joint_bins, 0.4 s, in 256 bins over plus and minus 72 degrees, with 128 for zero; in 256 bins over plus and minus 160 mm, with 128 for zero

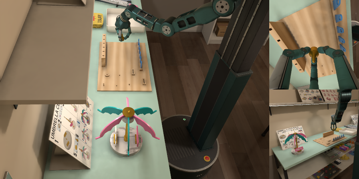R joints 53 41 55 -10 -57 -165, 416 -478 152, 0 0 -100, -40 92 0, 22, tips 0 -20 152, 17 10 152, -16 9 152. Torso joints 810. Base. Camera 881 903 1183, -27 -64 -72, -94 32 7

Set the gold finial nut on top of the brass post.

128 128 126 128 129 128 13 128 128 128 129 127 128 128 127 128 140 128 128 128
